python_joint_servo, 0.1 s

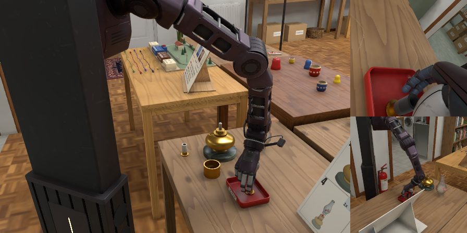R joints 42 49 -117 53 -69 57 4, 211 -403 33, 0 0 -100, -99 11 0, 38, tips 13 14 105, 20 65 106, 5 64 105, -8 34 55, -18 33 49. Torso joints 858. Base. Camera -606 -554 684, 80 40 -44, 42 -90 -5
arm.servo_j([0.728, 0.851, -2.041, 0.927, -1.199, 0.998, 0.065])
arm.gripper.move(0.038)
arm.move_thumb(0.013, 0.014, 0.105)
arm.move_index(0.020, 0.065, 0.106)
arm.move_middle(0.005, 0.064, 0.105)
arm.move_ring(-0.008, 0.034, 0.055)
arm.move_little(-0.018, 0.033, 0.049)
torso.move(0.858)
base.move(0.000, 0.000, 0.000)

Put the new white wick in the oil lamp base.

arm.servo_j([0.745, 0.874, -2.043, 0.964, -1.202, 1.001, 0.088])
arm.move_index(0.020, 0.065, 0.105)
arm.move_ring(-0.009, 0.034, 0.055)
